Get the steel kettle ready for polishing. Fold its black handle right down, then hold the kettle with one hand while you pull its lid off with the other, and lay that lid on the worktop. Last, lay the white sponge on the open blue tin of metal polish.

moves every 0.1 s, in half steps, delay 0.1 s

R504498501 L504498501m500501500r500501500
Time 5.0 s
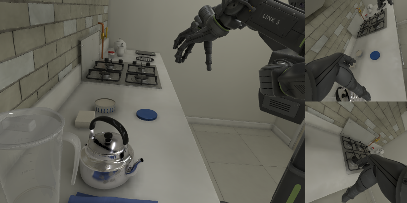C524 R543545528500600500426500567080t513490603i518589604m503590605r489590602l476588586e634496536 L537536411500600500575500433081t513510603i518411604m503410605r489410602l476412586e596517338

R503504495498498502500 L495502495500494500500t500494501i500506501m500506500r500506500l500504502
R501510486491492504500 L484508489500482500500t500489501i500511501m500512500r500512500l500509504
R497522473482486509500 L464516476500466500500t500489501i500513501m500512500r500512500
R493532462475480513500 L448524465500450500500t500488500i500511500m500512500r500512500
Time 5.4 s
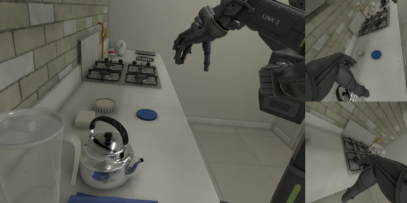C524 R543546527499600497424501565080t513490603i518589604m503590605r489590602l476588586e634497537 L535537410500600500578500438071t513503605i518420606m503419605r490419602l476418589e596517339

R493540454471476514500 L435530456500438502500t500488500i500511500m500512500r500512500l501507503
R492544449468474516500 L430532453500434502500t500488500i500511500m500512500r500512500l501511502
R490544449466474518500 L428534453500432502500t500493500i500503500m500502500r500506500e482464519
R490544449466472518500 L428532453500432502500t501476496i500512499m500506499r500504500l500508500e469466520
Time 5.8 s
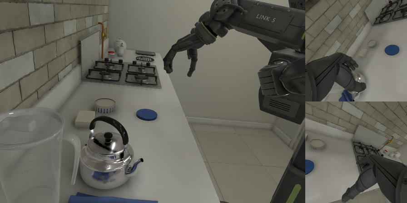C524 R541553518492598480415504553080t513490603i518589604m503590605r489590602l476588586e635503542 L524543403501600500595500469043t513489605i518433606m503433605r490433602l477429592e598511341

R490544449466472518500 L428534453498432502500t500498500i500502500m500503500l500501500e458466524
R490544447466472516500 L428532453498430502500t501488498i500509499m500507499l500502500
R490546447466474516500 L428534453498430502500t499509501i500497500m500501500l500501500
R488546447466474518500 L428534453500432502500m500499500
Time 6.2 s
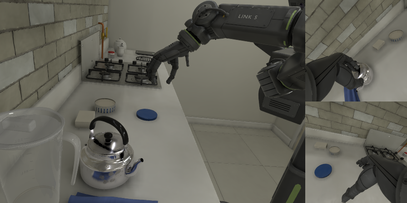C524 R539561509488591459408505538080t513490603i518589604m503590605r489590602l476588586e635512548 L511549394501600500600499509027t513478604i518440605m503438605r490435602l477433592e592505345

R488546449466474518500 L426534452500432502500e431476537
R488546449466474518500 L426534452500432502500e428472545
R490546449466474516500 L428534453498430502500e425464558
R490546449466472518500 L428534453498430502500e423462570
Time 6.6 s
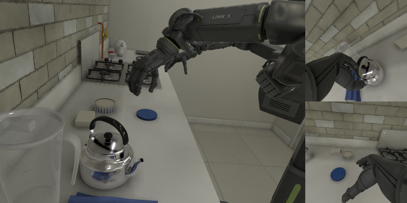C524 R536569499488579440402501522080t513490603i518589604m503590605r489590602l476588586e633526551 L498555386501600501588499547037t512485604i518436605m503436605r490435602l477434592e581500351

R488546449466472518500 L427532455498432502500e418472573
R488546449466474518500 L427532455500432502500e415484577
R489542453471478514500 L435530458500440502500e422492574
R492534460475482511500 L448524463500450502500e433494570
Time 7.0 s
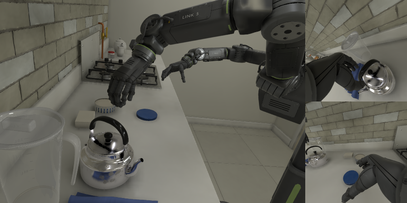C524 R534576489492565424400495506080t513490603i518589604m503590605r489590602l476588586e630545551 L485561379501600500563499578037t512485604i518436605m503436605r490435602l477434592e567495362

R497522473484486509500 L466514477497466504500e455496552
Le473498531
R505502495 L498500498
hold
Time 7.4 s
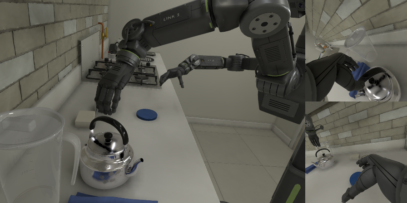C524 R532580485495558418400490499080t513490603i518589604m503590605r489590602l476588586e628558548 L478564375500600500547500588037t512485604i518436605m503436605r490435602l477434592e559494372

hold
hold
hold
hold
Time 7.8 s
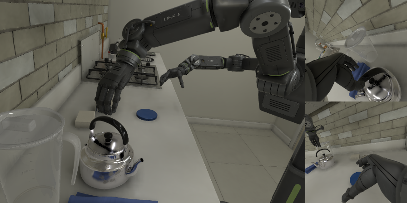C524 R533580485495557418400490499080t513490603i518589604m503590605r489590602l476588586e628558547 L478564374500600499547500588037t512485604i518436605m503436605r490435602l477434592e559494372

L506496501
hold
hold
R504498499
hold
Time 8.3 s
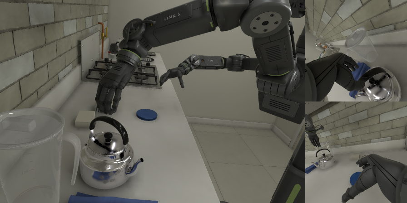C524 R533580485495557418400490499080t513490603i518589604m503590605r489590602l476588586e628558547 L479563375500600499547501588037t512485604i518436605m503436605r490435602l477434592e559494372

hold
R504498501 L504522499
L506546499
L506564499
L506564499t500497500i500503500m500502500r500503500l500502500
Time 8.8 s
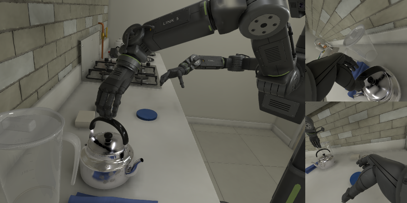C524 R533580485495557418400490499080t513490603i518589604m503590605r489590602l476588586e628558547 L479568375500600499547501588037t512485604i518436605m503436605r490435602l477434592e558495372

L506546499t500495500i500505500m500504500r500505500l500505500
L506524499m500504500r500505500
Lt500496500i500505500m500504500r500505500l500505500
L504500499t500496500i500505500m500504500r500505500l500505500
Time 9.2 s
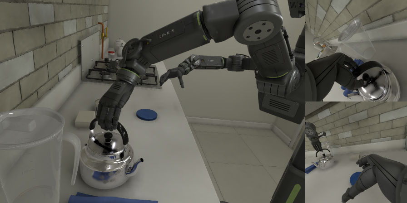C524 R533580485495558418400490499080t513490603i518589604m503590605r489590602l476588586e628558548 L479576374500600499547501589029t512481604i518440605m503439605r490440602l477438592e555498371

Li500505500m500504500r500505500l500505500
Lt500496500i500505500m500504500r500505500l500505500
Lt500496500i500505500m500504500r500505500l500505500
Lt500496500i500505500m500504500r500505500l500505500
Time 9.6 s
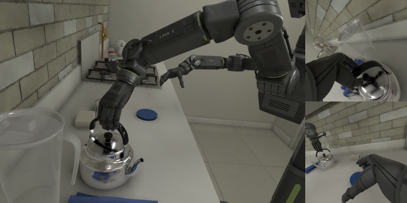C524 R533580485495557418400490499080t513490603i518589604m503590605r489590602l476588586e628558548 L479576374500600499547501588019t512477604i518446605m503444605r490446602l477444592e555499371

Rt500498500i500503499m500501500 Lt500496500i500505500m500504500r500506500l500505500
Rt500492496i500509495m500506497r500503499l500501499 Lt500496500i500505500m500504500r500506500l500505500
Rt500485492i500516490m500513492r500510495l499506496 Lt500501500i500505500m500504500r500501499l500505500
Rt499483488i500517488m500518488r500513492l499512491 Lt500501500i500506500m500505500r500500499l500505500
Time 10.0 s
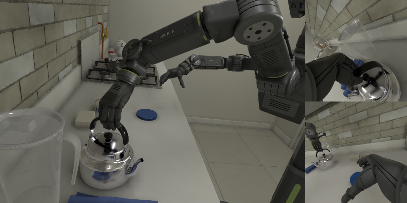C524 R533580485495557418400490499080t512485601i518593602m503593604r489591602l477588586e628558548 L479576374500600499547501588011t512474605i518452606m503449605r489450603l477450592e555499371

Rt498487489i500515489m500513491r500514490l498515487 Li500503500m500505500l500505500
Ri500510491m500509493l498513487 Li500500499m500505500
Rt501497497i500504496m500504496r500508493 Lm500505500
Rr500505495 Lt500495499i500504499m500499500l501503500
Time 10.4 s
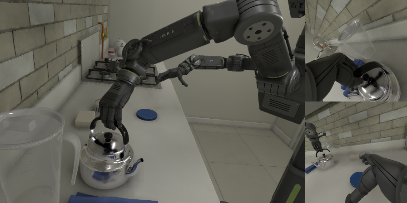C524 R533580485495557418400490499080t511470590i518611590m503609593r489606592l474603572e628558548 L479576374500600499547501588010t512477605i518454606m503455605r489450602l476456592e555498371

Ri500499500 Lt501492498i500505499m500499499r500501500
Rr500502499 Lt501486497i499509498m500500499l501501500
Lt502480493i499512495m500503498r500502499l500502499
Lr500503499
L504498501502500500500
Ll501503499
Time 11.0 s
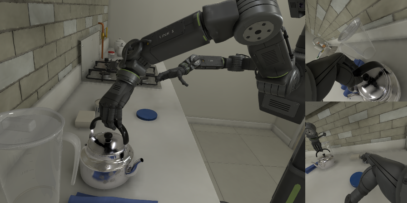C524 R533580485495557418400490499080t513469589i518610590m503610591r489611588l474605570e628558548 L479576374500600499547501588005t513474604i519456605m503456604r489450602l476457592e555499371

Lt501482494l502503499
hold
hold
L504486503500502502500
L504472501500510502500
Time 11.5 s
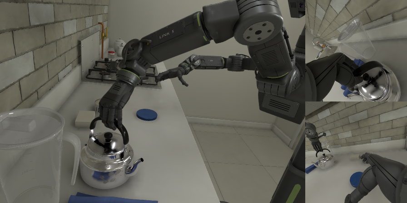C524 R533580485495557418400490499080t513469589i518610590m503610591r489611588l474605570e628558548 L479576374500600500547500588005t513474604i519456605m503457603r489451602l476457592e555499371

L505452503500520502500
L513438509502530500500e535472489
L522436521502540500500
L532452535500552500500i497511496r501504499l500499500
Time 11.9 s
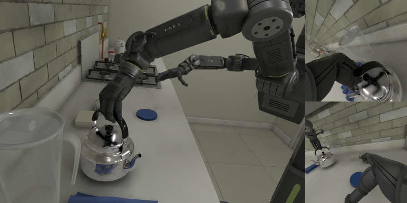C524 R532580485495557418400490499080t513469589i518610590m503610591r489611588l474605570e628558548 L480569375500600500558500582005t512474604i519456605m503456604r489450602l477459591e559496369

L541470549500560500500
L547486558500566500500
L551492563500566500500t501484495i500514495
L552494564500566500500
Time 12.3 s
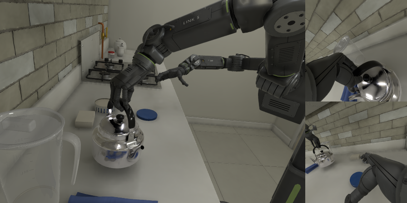C524 R533580485495557418400490499080t513469589i518610590m503610591r489611588l474605570e628558548 L486565384500600500583500556005t512473604i515454606m503456604r490451602l477459591e568492365

L554494564502566500500
L554494564502568498500e533528456
L552494564502568498500
L552494564500568500500
